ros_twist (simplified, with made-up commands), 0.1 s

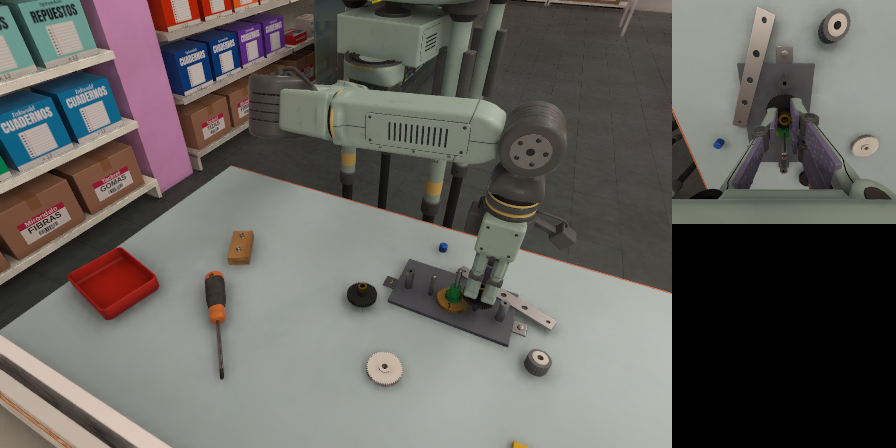R 536 389 67, 0 0 -100, 99 14 0, 15. Base. Camera 1002 440 520, -64 -45 -63, -57 82 0

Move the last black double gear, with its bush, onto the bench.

twist: {linear: {x: 0.005, y: 0.000, z: 0.108}, angular: {x: 0.00, y: 0.00, z: 0.00}}
gripper: {position: 0.010}
cmd_vel: {linear: {x: 0.000, y: 0.000}, angular: {z: 0.00}}
